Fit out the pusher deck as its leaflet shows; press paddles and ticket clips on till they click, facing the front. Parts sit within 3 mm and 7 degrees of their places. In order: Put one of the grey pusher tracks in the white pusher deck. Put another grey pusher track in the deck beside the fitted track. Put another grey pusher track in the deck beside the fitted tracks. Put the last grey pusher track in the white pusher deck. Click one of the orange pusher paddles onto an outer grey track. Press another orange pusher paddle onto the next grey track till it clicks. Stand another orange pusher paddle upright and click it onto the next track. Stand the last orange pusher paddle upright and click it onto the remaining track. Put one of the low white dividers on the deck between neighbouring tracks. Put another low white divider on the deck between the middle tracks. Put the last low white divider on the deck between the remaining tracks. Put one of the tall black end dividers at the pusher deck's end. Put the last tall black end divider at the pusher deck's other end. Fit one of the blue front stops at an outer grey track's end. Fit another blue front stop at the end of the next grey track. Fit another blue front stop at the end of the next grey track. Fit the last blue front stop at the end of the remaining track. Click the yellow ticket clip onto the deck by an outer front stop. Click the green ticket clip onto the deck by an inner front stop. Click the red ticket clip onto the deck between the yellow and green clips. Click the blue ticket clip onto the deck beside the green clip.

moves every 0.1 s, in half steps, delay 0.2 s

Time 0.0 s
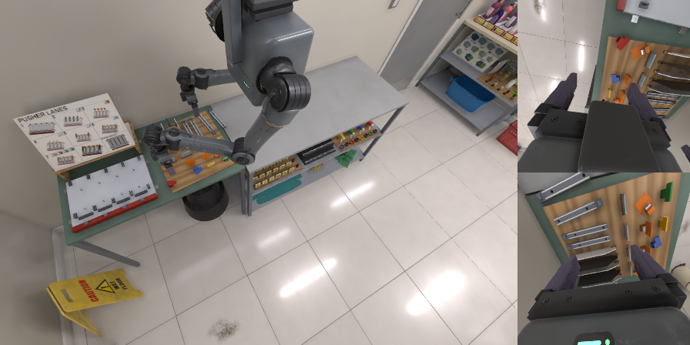C560 R415743488500600500547500412094e502696510 L400739393500600500453500588094e489699387

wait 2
Le498498492
hold
Le492498488
hold
Le493496492
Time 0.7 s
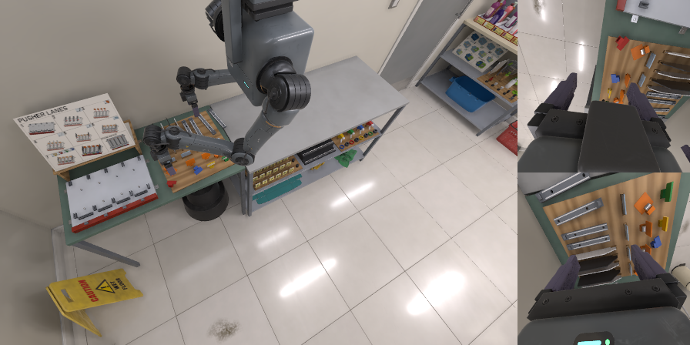C560 R415743488500600500547500412094e502696510 L400740393500600500453500588094e488698385

hold
hold
hold
hold
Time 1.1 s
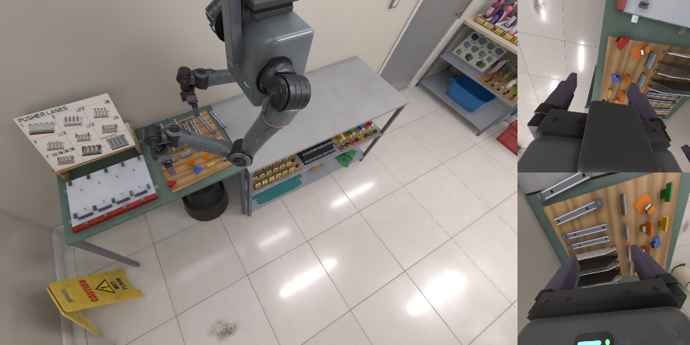C560 R415743488500600500547500412094e502696510 L400740393500600500453500588094e487698384

B500500503
B499499509
B498498517
B497497525
B497496531
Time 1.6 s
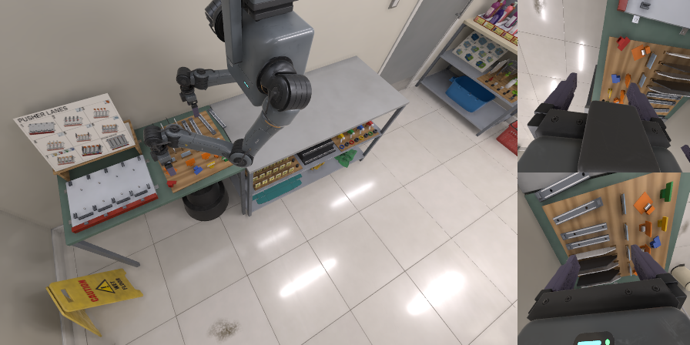C560 R414743486500600500548500412094e501696510 L401739391500600500452500587094e489698384

B496495538
B496494544
B495493550
B494493555
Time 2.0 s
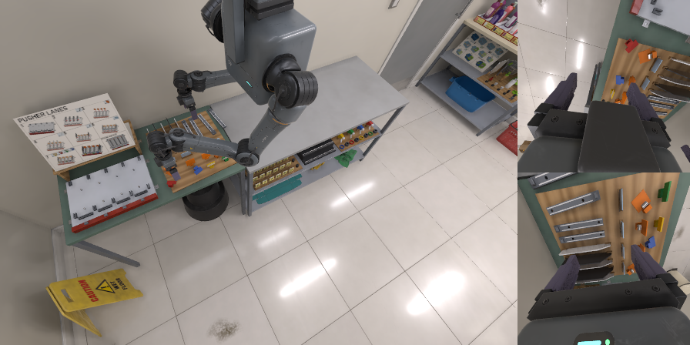C560 R411743479500600500557500418094e493696512 L408739383500600500443500582094e497698386

B494492560
B494491565
B493491570
B493491573
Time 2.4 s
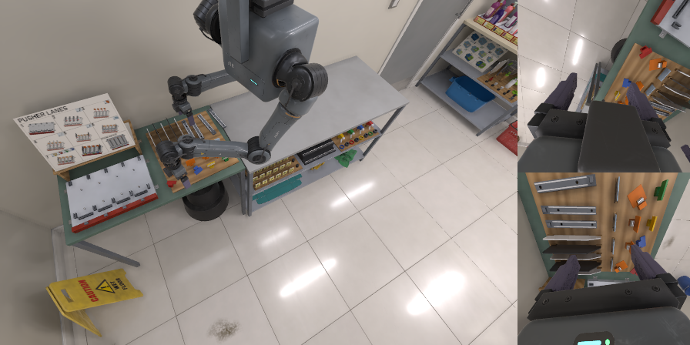C560 R407743466500600500571500430094e482696514 L421739372500600500429500570094e508698390

B493490576
B492490578
B492489580
B492489580
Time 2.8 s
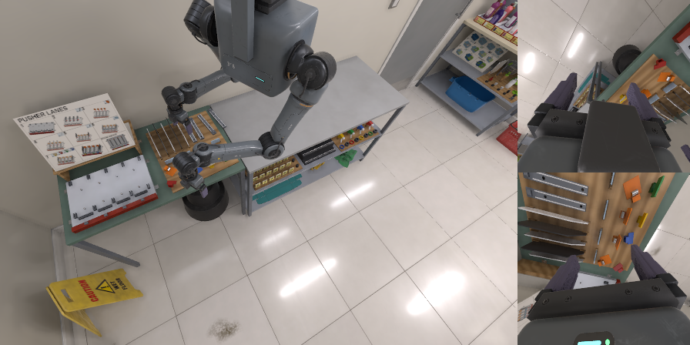C560 R405743449500600500585500448094e467696512 L440739360500600500415500552094e522698398

B492489581
B493490581
B493490580
B492490578
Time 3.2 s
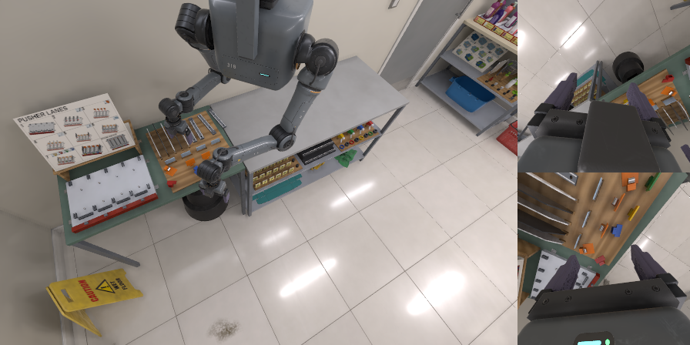C560 R408743430500600500596500471094e452696506 L464739353500600500404500529094e534698410

B492490576
B493490573
B493490570
B494491566
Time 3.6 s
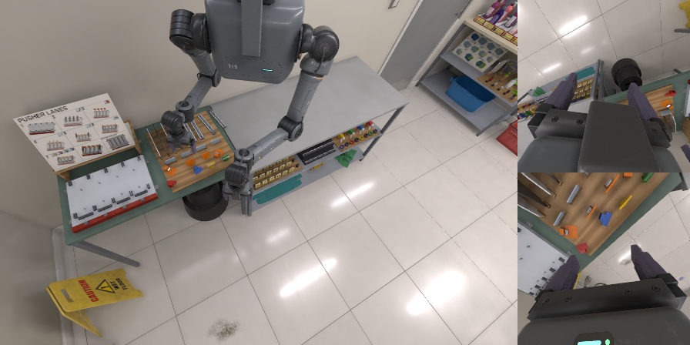C560 R415743413500600500600500495094e439696498 L489740352500600500400500505094e542698424

B494492561
B494493556
B495494550
B496494544
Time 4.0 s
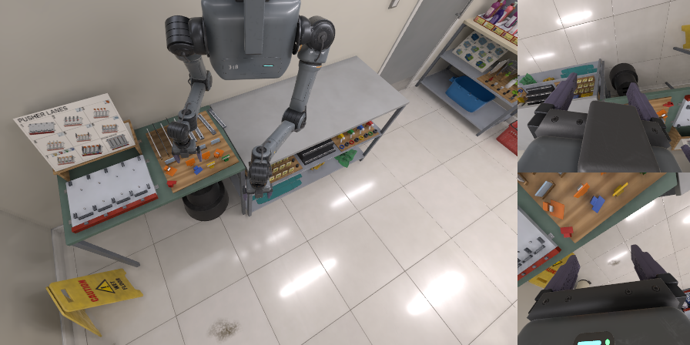C560 R424743401500600500599500515094e431696489 L508739355500600500401500485094e546698436

B496495538
B497496532
B498497525
B498498518
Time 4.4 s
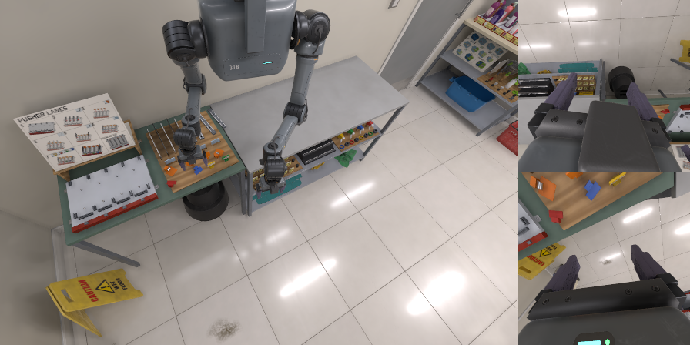C560 R431743394500600500596500528094e426696483 L520739360500600500404500472094e547698444

B498499511
hold
hold
hold
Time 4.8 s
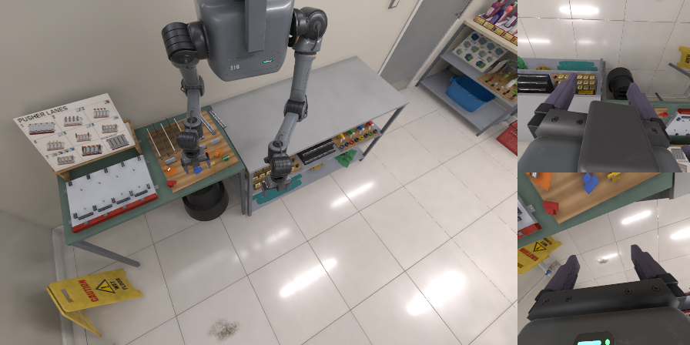C560 R434743392500600500595500533094e425696481 L525740362500600500405500467094e547698447

hold
R504500499500494500500
R511500496498486501500
R517502495498478501500e479500492
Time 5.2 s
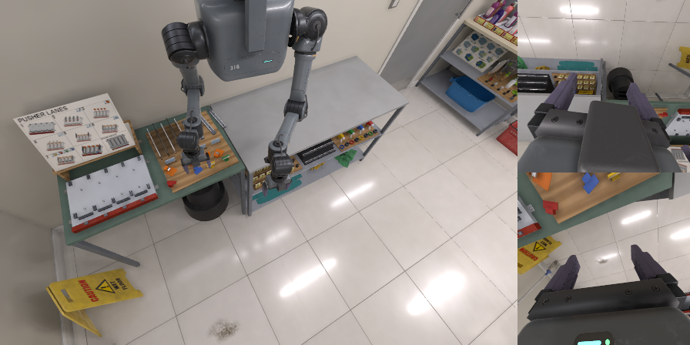C560 R434743391500600500594500533094e426696481 L525739362500600500405500467094e547698447

R524502495498470501500e469502489
R530504495499462503500e467502487
R535506499499452503500e462500485
R539508505499444503500e457496482
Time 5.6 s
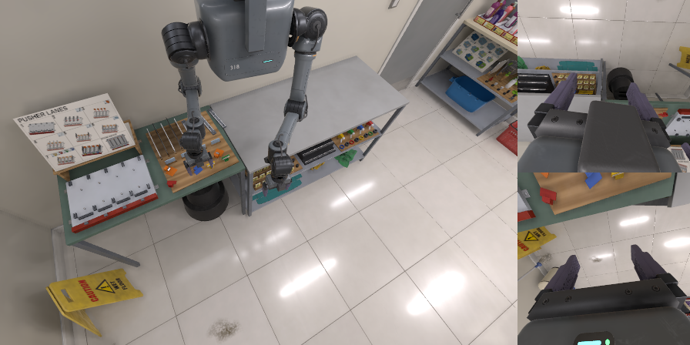C560 R438744390499600499586501551094e419697479 L525740362500600500405500467094e547698447

R542510512499438503500e452496481
R544514520501432504500e449494478
R542520533504424505500e444490474
R537524545504418507500e439486473
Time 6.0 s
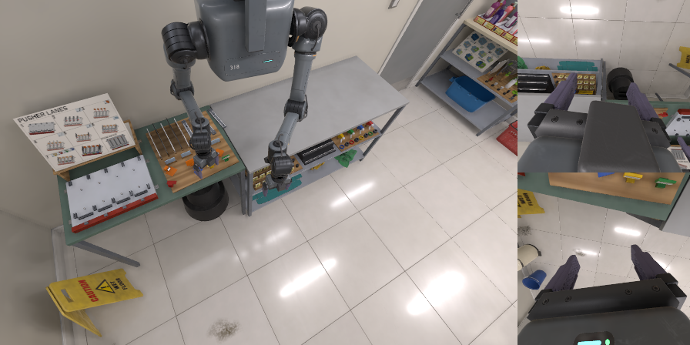C560 R447746392497600497555504584094e408696474 L525740362500600500405500467094e547698447

R527530561507414508500e437482472
R517534574511410509500e435478468
R503536589516408510500e434472464
R483538602518406511500e434466462
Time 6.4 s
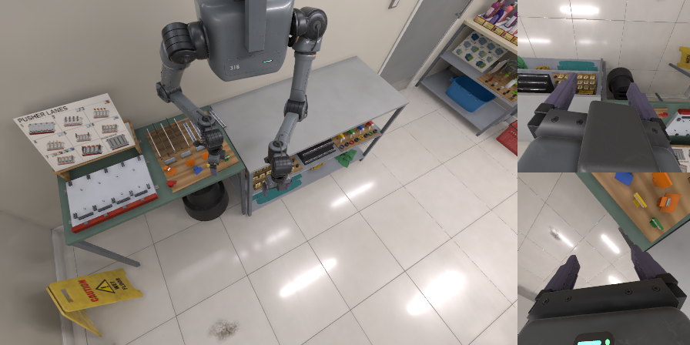C560 R454752404492600499492501600094e393691466 L525739362500600500405500467094e547698447

R461540611523404512500e434460462
R437536620528404514500e436456461
R415528625532404515500e435450459
R391520626534406517500e439444458
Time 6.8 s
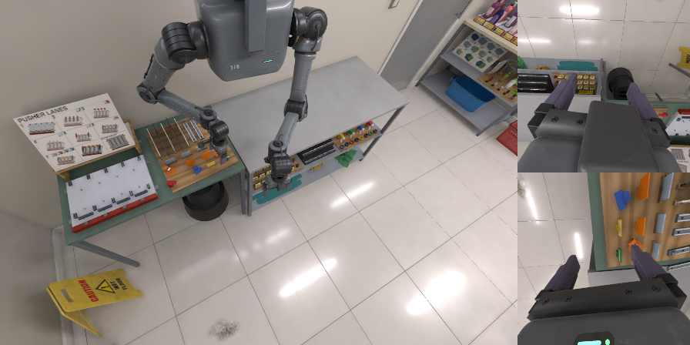C560 R448761427481598504428483567094e377682456 L525739362500600500405500467094e547698447

R372510621538410515500e443438459
R367502619537420512500e449438465
R380502619530436503500e456444474
R407506613520454490500e469452487
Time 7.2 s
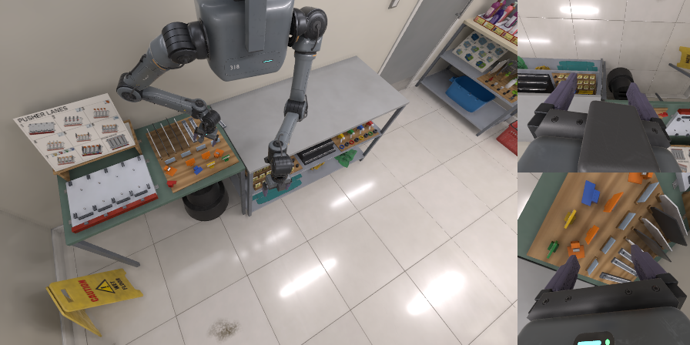C560 R423764455464593511407464497094e364669446 L525739362500600500405500467094e547698447

R441506600509472481500e479466500
R462500585501484477500
R471494570497490476500
R475488560497490478500
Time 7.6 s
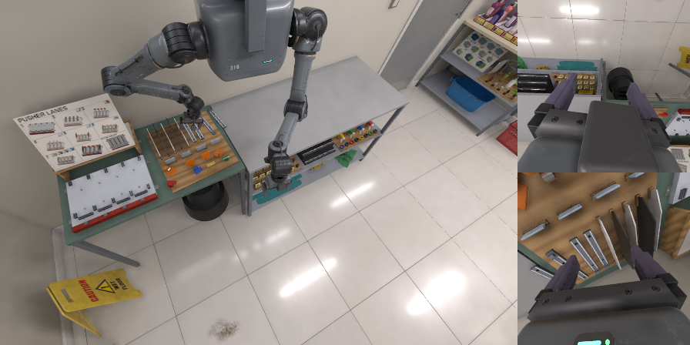C560 R404765479469594511410474464094e359660444 L525739362500600500405500467094e547698447

R475482554496490480500
R476478545494490481500e492484500
R480474538494490481500e494488495
R482474529495490485500
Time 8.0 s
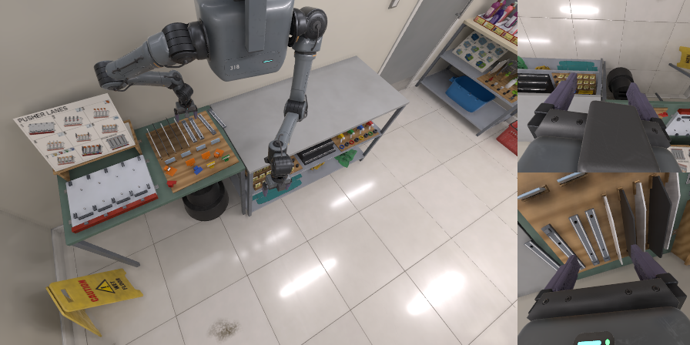C560 R398762492484599506410488457094e357656445 L525739362500600500405500467094e547698447

R482476524496492487500
R487478519496492489500
R490482516497494490500
R493486511498496494500
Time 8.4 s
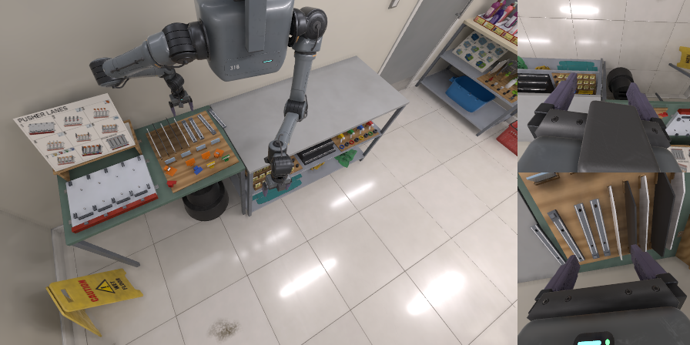C560 R394757498496600502413497451094e355652445 L525739362500600500405500467094e547698447

R495492506
R499496503499500498500
hold
hold
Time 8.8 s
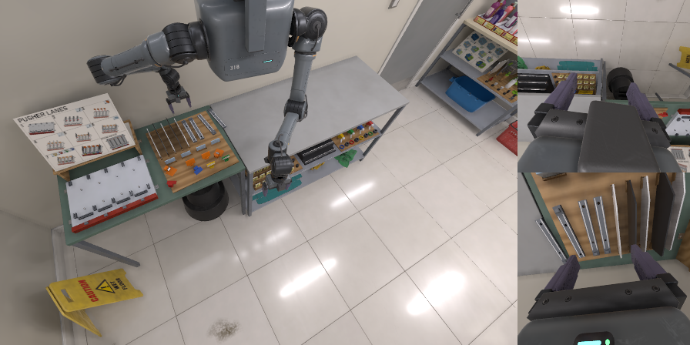C560 R393754500500600500414500449094e355651446 L525739362500600500405500467094e547698447

hold
R500502500500500500460 L527470487491500497500
R500502500500500500460 L557440474481500493500
R504500499500500500460 L568430468479500492500
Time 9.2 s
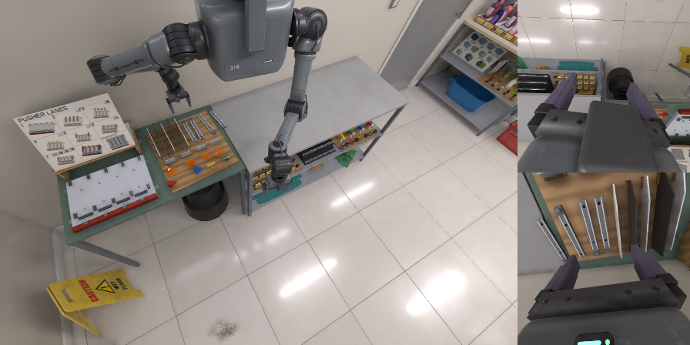C560 R393754500500600500414500449094e355651446 L527737361501600497405500467094e549698447

Re503508497 L564434470479500492500
R498500501500500500460 L564434470479500492500
L566430469479500492500
L564430470479500494500
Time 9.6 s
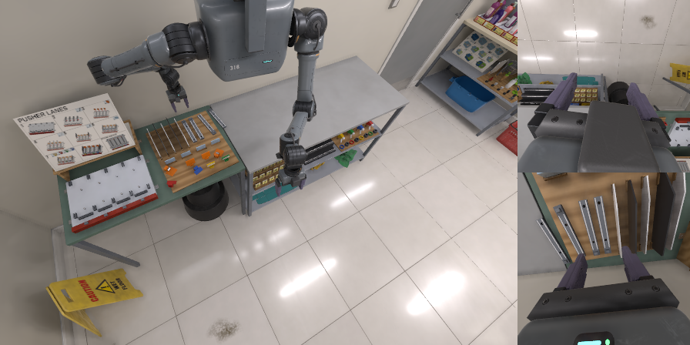C560 R393754500500600500414500449050e355652445 L542721354507598480405500467094e560697446

L564432470479500494500
L564432470479500492500
L564430470477500493500
L564430470477500493500
